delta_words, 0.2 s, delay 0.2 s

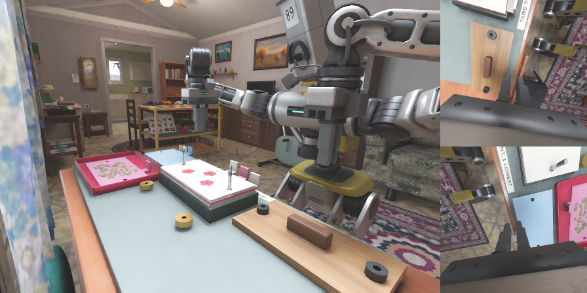R -62 115 723, 0 100 0, -79 0 -61, 12. L 196 112 387, 0 100 0, 79 0 61, 12. Base. Camera 255, 1 24 97, 100 -2 0

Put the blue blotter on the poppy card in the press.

R left 40 down 27 away 72 tipaway 0 L right 0 tipaway 0 B500500500
